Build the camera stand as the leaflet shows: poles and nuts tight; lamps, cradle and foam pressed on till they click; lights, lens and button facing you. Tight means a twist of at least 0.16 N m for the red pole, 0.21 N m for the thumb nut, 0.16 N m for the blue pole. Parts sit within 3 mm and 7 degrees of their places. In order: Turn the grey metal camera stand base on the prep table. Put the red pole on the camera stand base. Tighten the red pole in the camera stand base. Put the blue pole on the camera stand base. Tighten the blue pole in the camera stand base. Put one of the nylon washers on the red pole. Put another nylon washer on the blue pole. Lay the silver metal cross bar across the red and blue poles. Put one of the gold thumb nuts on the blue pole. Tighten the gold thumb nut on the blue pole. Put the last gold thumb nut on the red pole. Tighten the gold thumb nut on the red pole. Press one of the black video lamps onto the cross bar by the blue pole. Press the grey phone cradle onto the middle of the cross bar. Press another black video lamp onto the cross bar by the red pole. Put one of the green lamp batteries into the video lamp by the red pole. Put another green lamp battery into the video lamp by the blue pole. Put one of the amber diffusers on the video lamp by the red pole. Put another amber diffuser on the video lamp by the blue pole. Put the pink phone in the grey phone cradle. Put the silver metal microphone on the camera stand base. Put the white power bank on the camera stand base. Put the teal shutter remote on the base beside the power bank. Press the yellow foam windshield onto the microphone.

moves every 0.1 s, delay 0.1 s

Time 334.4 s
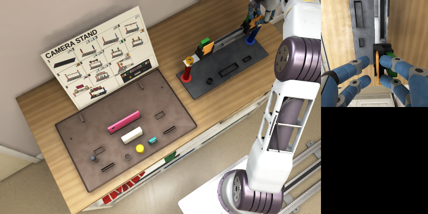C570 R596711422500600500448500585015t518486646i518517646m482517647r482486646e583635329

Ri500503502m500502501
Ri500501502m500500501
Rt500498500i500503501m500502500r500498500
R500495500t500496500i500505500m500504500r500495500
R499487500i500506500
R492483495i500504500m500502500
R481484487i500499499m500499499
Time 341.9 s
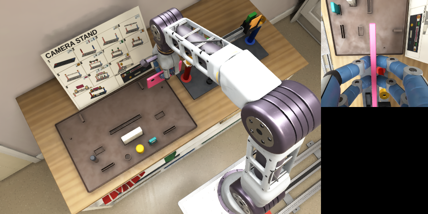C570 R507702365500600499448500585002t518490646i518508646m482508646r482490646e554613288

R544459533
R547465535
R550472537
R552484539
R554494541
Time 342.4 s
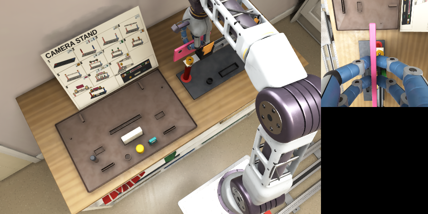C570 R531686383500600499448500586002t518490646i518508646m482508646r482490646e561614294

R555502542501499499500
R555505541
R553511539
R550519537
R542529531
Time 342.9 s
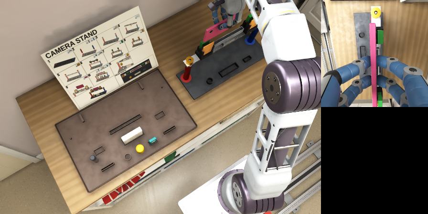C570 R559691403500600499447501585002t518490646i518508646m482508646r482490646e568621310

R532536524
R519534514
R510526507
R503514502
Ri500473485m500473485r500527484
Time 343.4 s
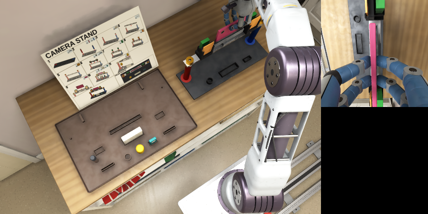C570 R569705410500600500447501585002t518490646i518508646m482508646r482490646e571626317

hold
hold
R500500500
R499501501
R498502501500501501500
R498503501
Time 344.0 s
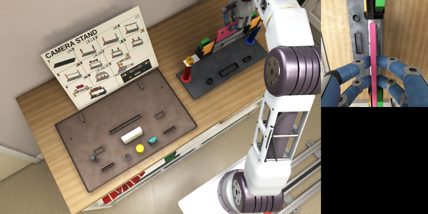C570 R569706410500600500447500585002t518490646i518508646m482508646r482490646e571626318

R500505500
R500506500
R500505500
R500505500
R500506500
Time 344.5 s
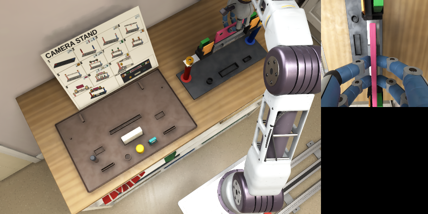C570 R568708410500600500448500585002t518490646i518508646m482508646r482490646e571626318

R500506500
R500500500
hold
hold
R500500500
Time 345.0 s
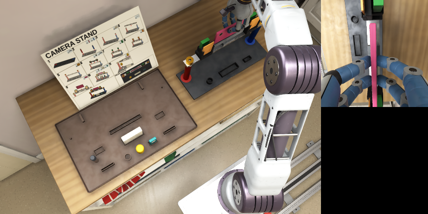C570 R568709410499600500448500585002t518490646i518509646m482508646r482490646e571626318

hold
hold
hold
R500501500
R500502500
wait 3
R500498500500500499500
R500495500
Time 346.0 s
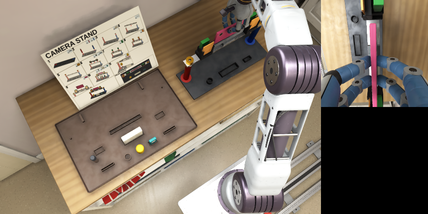C570 R568709410499600500448500586002t518490646i518509646m482508646r482490646e571626318

R500495500
hold
hold
hold
R501500500
R502501501500499500500
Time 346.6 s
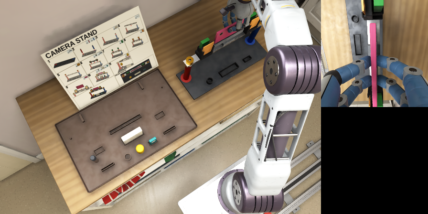C570 R568708410500600500448500585002t518490646i518509646m482508646r482490646e571626318

R502503501
R501504501
R500505500
R500506500
R500506500
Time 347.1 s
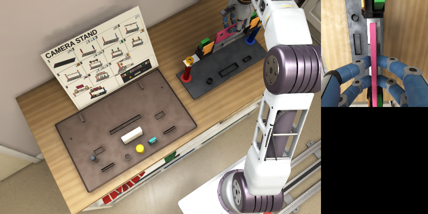C570 R569710411500600500447500585002t518490646i518509646m482508646r482490646e571627319

R500505500
R500505499
R500505499
R500504500
hold
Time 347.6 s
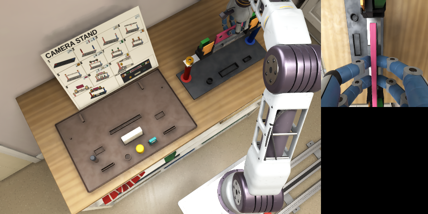C570 R569713411500600500447500585002t518490646i518509646m482508646r482490645e571627319

hold
R500501500t500514493i500479489m500479489r500521489
Rt500505498i500492497m500492497r500508497
Rt500499500i500500501m500500501r500499500
Ri500501500m500501500
hold
Rt500500499i500501499m500501499r500500499
Rt500497500i500502500m500502500r500498500
Rt500494500i500507499m500507499r500494500
Rt500494501i500507500m500507500r500494501
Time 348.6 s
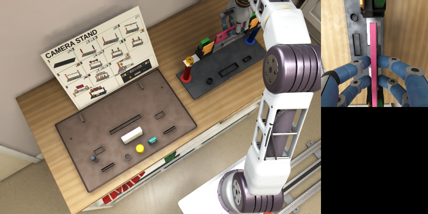C570 R569713411500600500447500585011t518486646i518513646m482512646r482486646e571627319

Rt500497501i500505500m500505500r500496501
Rr500499501
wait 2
R500491500t500498500i500502500m500502500r500499500
R499481499t500495500i500505500m500505500r500495500
R493476493t500494500i500506500m500507500r500494500
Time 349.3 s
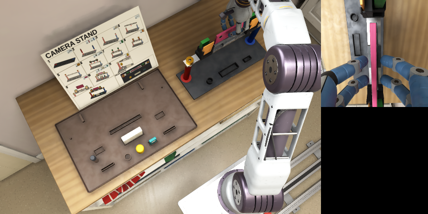C570 R569711411500600500447500585020t518482647i518518646m482518646r482482647e571626319

R484478486m500505500
R470479473500501500500r500497500
R458483463500502500500
R449488455500503500500
R447496453499503500500
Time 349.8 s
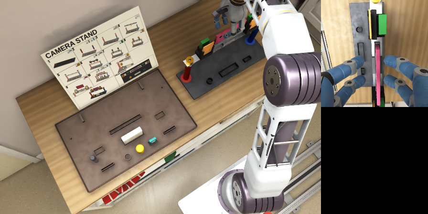C570 R555700398500600500449500586031t518476647i518524646m482524646r482476647e565618304

R446502451499503501500
R446507451499503501500
R446511451500504500500
R446516453500504500500
R447518453499503501500
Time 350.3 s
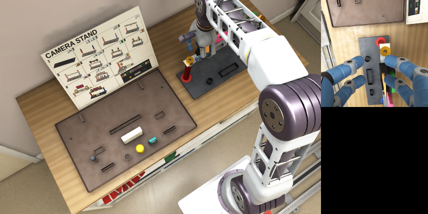C570 R527703374501600501454500589031t518476647i518524646m482524646r482476647e559613288

R448519453499503501500
R448519453499503501500
R448520453499503501500
R448520453499503500500
R447520453500504500500
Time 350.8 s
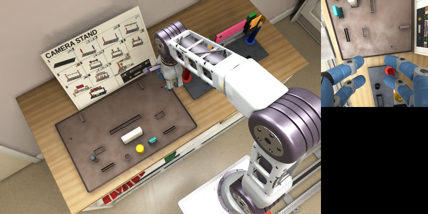C570 R500713350500600500459500591031t518476647i518524646m482524646r482476647e552612282

R447521454500504501500
R448521454499503501500
R448522454499503501500
R448523454499503501500
R448523454500503501500
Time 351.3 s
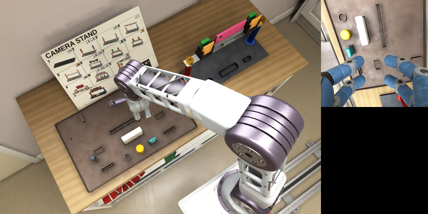C570 R473724326501600500465500594031t518476647i518524646m482524646r482476647e539615279

R448523454500503500500
R448523454500503501500
R449525455499503501500
R452524458
R457524464
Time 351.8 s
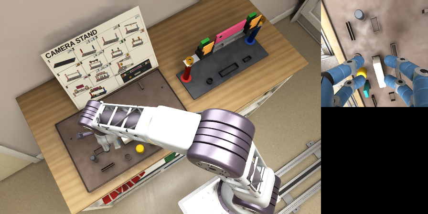C570 R447736302501600500470500595031t518476647i518524646m482524646r482476647e519623275

R471522475
R483520486
R493512495
hold
hold
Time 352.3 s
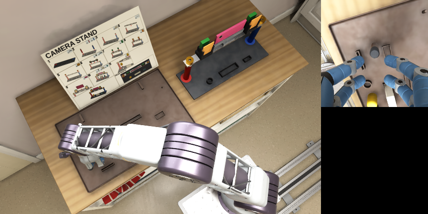C570 R436745293500600500470500595031t518476647i518524646m482524646r482476647e511629273

hold
R501507500
R501515500
R501522500
R500524500
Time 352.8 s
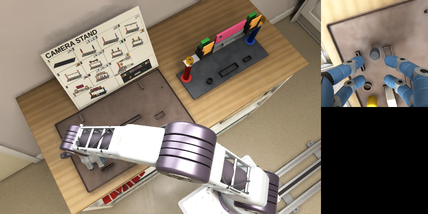C570 R436749293500600500470500595031t518476647i518524646m482524646r482476647e508630274

R500522500
R500517500
R500509500
hold
hold
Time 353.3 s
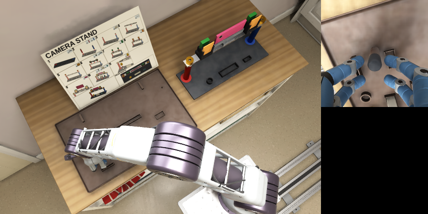C570 R436758293500600500470500595031t518476647i518524646m482524646r482476647e505633275

hold
Rt500504500i500497500m500497500r500504500
Rt500506500i500495500m500495500r500506500
hold
Rt500506500i500495500m500495500r500506500
Rt500506500i500495500m500495500r500506500
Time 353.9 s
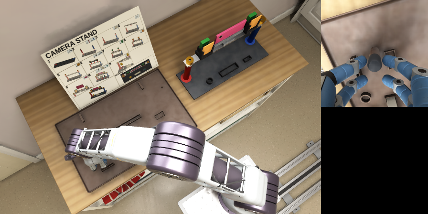C570 R436758293500600500470500595021t518482647i518519646m482519646r482481647e505633275

Rt500505500i500495500m500495500r500506500
Rt500500499i500501500m500495500r500506500
Ri500500499m500495500
Rt500502499i500498499m500498500r500501499
Rt500507498i500492498m500496498r500505497
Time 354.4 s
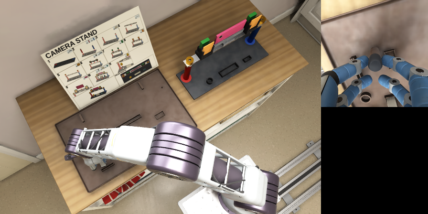C570 R436758293500600500470500595018t518484646i518519647m482513647r482489647e505633275

Rt500508498i500489497m500494497r500508496
Rt500506498i500491497m500496498r500505498
R501495500r500503499
R501487501t500506498i500491497
R508478505500502500500m500498499
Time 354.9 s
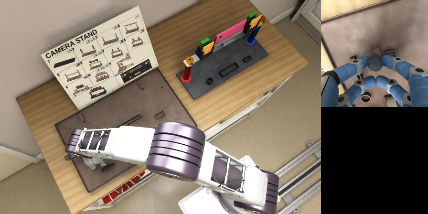C570 R436756293500600500470500595015t518486646i518517647m482509645r482494644e506632274

R519473513500505500500r500502499
R533468521500511500500t500507498i500490497
R544465528500519499500m500498499r500503499
R551465532500526499500
R555469535500531499500t500508497i500488496m500496499r500504499
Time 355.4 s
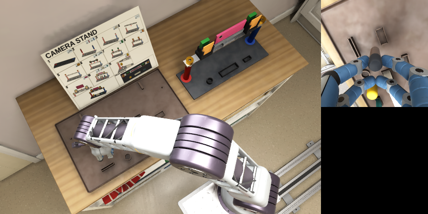C570 R451741302500600500490500599015t518486647i518517647m482508644r482495644e524621276

R558478537500533500500t500509496i500486495m500495498r500505498
R561488538500534500500t500510496i500485494m500493497r500507497
R562496539500535499500t500511495i500484493m500492496r500508496
R562501539500535499500
R562504539500535499500i500484494
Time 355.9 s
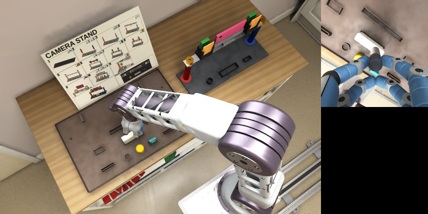C570 R481733321499600499547501588014t518487647i518517646m482508644r482496644e545613278

R562505539500535499500
R561506540500535499500
R562507539501535499500
R562508539501535499500
R562509539500535499500
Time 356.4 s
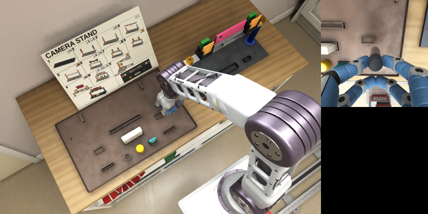C570 R513736341499600500590501545014t518487646i518517646m482508644r482496644e556612283

R561510540500535499500
R561510540500535498500
R560511539501531498500
R557513539501525499500
R548514535501516499500
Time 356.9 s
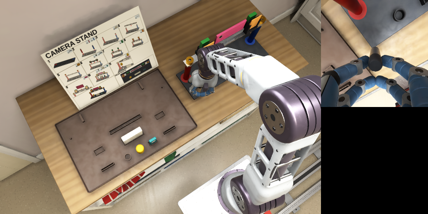C570 R544741360500600499599500488014t518487646i518517646m482508644r482496644e563615295

R534515532500508499500
R517515527500503499500
R501515524
R494511516
R495506508
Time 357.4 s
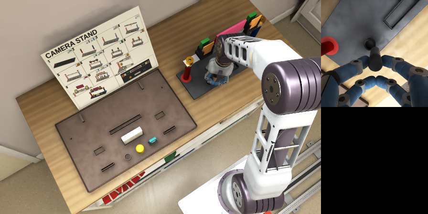C570 R555748375500600499597500476014t518487646i518517646m482508644r482496644e565620308

hold
hold
hold
R499500500501500500500
R497501500
R497503500
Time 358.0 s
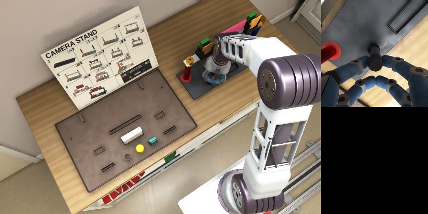C570 R554749376500600500597500477014t518487646i518517646m482508644r482496644e564621309

R498505500
R500505500
R500506500
R500506500
R500506500
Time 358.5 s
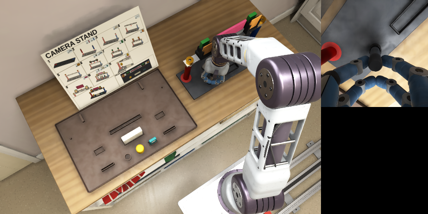C570 R553752376500600500597500477014t518487646i518517646m482508644r482496644e564622311

R500505500
R500505500
R500505500
R500505500
R500504500
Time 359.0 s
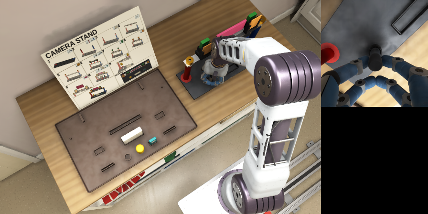C570 R553755376500600500597500477014t518487646i518517646m482508644r482496644e563623312

hold
R500501500
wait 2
Rt500506498i500492498m500496499r500504499
Rt500501500i500499500m500499500r500501500
Rt500499500i500501500m500501500r500499500
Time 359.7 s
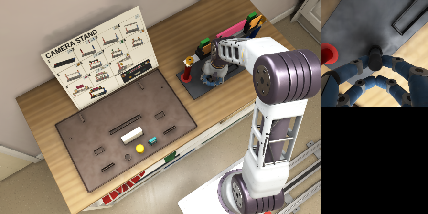C570 R553756376500600500597500477015t518486647i518517647m482508644r482495644e563623313

hold
Rt500499499i500500499m500501499r500499499
Rt500499500i500501500m500501500r500499500
Rt500495499i500505499m500505500r500495500
Rt500492500i500507500m500510502r500486502
Rt500494500m500511502r500486502
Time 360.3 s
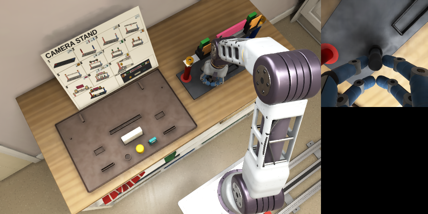C570 R553755376500600500597500477023t518482646i518521646m482512644r482492644e563623313

Ri500502500m500509502r500489502
Rr500494501
Ri500498500
Ri500498500
Rm500501500
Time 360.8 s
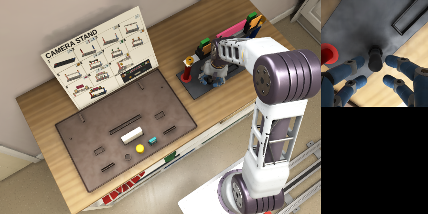C570 R553755376500600500597500477030t518477647i518523646m482522646r482478646e563623313

Rr500499500
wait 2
R500491500t500498500i500502500m500503500r500497500
R501482499
R503476496t500498500m500502500
R504476492
R501477484500498500500
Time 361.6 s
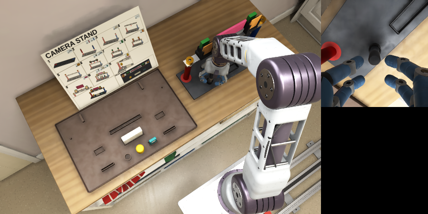C570 R554748375500600500597500477033t518475647i518525646m482525646r482475646e565619306

R495478477500494500500
R481478473500484500500
R468478471499475500500
R458483471499467500500
R455490472500462500500
